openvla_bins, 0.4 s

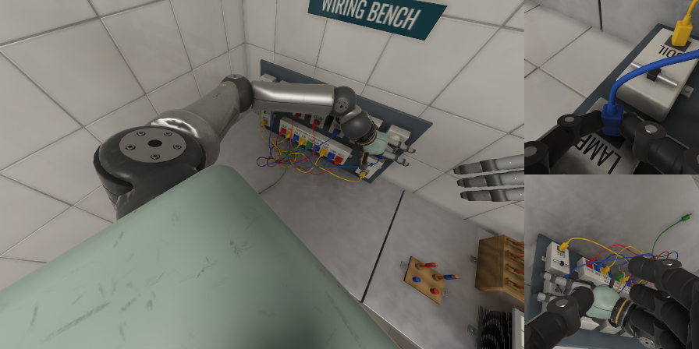R 392 12 317, -25 17 95, -96 7 -26, 27, tips 0 -23 145, 23 21 146, 0 21 146, -23 21 146. L 428 -73 633, 72 29 63, -60 -19 78, 8, tips 0 14 143, 23 -78 145, 0 -12 146, -23 -84 143. Base. Camera 1572, 0 -54 -84

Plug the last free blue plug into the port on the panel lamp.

128 128 128 128 128 128 54 128 128 128 128 128 128 128 128 128 128 128 128 126 127 127 128 128 128 21 128 154 143 128 128 128 128 90 158 128 131 130 128 128 128
